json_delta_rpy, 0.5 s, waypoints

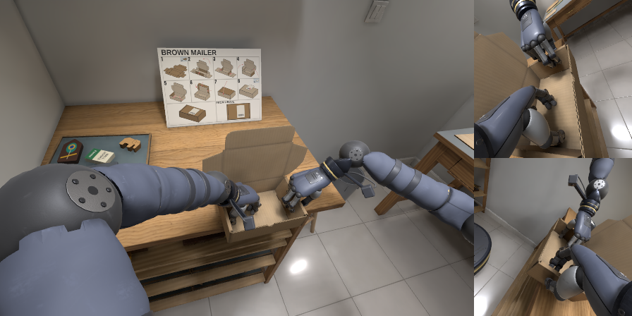R 538 -127 872, 0 9 -100, 0 100 9, 13, tips 16 33 123, 23 61 123, 6 61 123, -10 40 61, -21 40 55. L 559 31 847, 0 0 -100, -40 92 0, 51, tips 15 -13 124, 24 -80 125, 6 -80 125, -9 -40 66, -22 -39 60. Base. Camera 236 213 1437, 66 -28 -70, -28 -95 11

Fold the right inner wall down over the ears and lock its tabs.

{"right": {"position": {"x": 0.8, "y": -4.7, "z": 0.7}, "rotation": {"roll": 12.0, "pitch": 0.2, "yaw": 0.0}, "grip": 0.00, "thumb": {"thumb_x": 3.1, "thumb_y": 32.9, "thumb_z": -16.3}, "index": {"index_x": -2.6, "index_y": -15.8, "index_z": -5.9}, "middle": {"middle_x": -0.4, "middle_y": -13.9, "middle_z": -6.4}, "ring": {"ring_x": 0.1, "ring_y": 1.7, "ring_z": -4.4}, "little": {"little_x": -0.4, "little_y": 1.4, "little_z": -4.0}}, "left": {"position": {"x": -2.4, "y": 2.3, "z": -8.6}, "rotation": {"roll": 1.1, "pitch": 0.9, "yaw": -0.3}, "grip": 0.55, "thumb": {"thumb_x": -0.2, "thumb_y": 0.2, "thumb_z": 0.0}, "index": {"index_x": -0.3, "index_y": -0.4, "index_z": 0.5}, "middle": {"middle_x": 0.7, "middle_y": -3.2, "middle_z": 1.5}, "ring": {"ring_x": 0.0, "ring_y": -0.3, "ring_z": -0.5}, "little": {"little_x": 0.2, "little_y": -0.1, "little_z": -0.5}}}
